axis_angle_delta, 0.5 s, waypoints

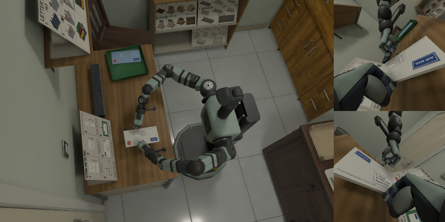R 554 -78 915, 13 26 -96, 41 86 29, 0, tips 17 37 68, 15 37 103, 5 37 63, -9 34 56. L 551 45 917, 16 -24 -96, -49 82 -29, 0, tips 18 -36 68, 15 -36 103, 5 -37 62, -8 -33 56. Base. Camera 587 471 2589, -13 -35 -93, -98 19 7

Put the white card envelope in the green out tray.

right position: -0.1 0.5 0.2; rotation: 0.71 -0.19 0.67 0.4; gripper: 0.0; thumb: 0.0 0.0 0.0; index: -0.2 1.4 0.3; middle: 0.0 -0.1 0.0; ring: 0.0 0.0 0.0
left position: -0.1 -0.4 0.1; rotation: -0.76 0.01 -0.64 0.6; thumb: 0.0 -0.1 -0.1; index: -0.3 -1.6 0.4; middle: 0.0 0.1 0.1; ring: 0.0 0.0 0.0
base: 0.0 -0.1 0.0
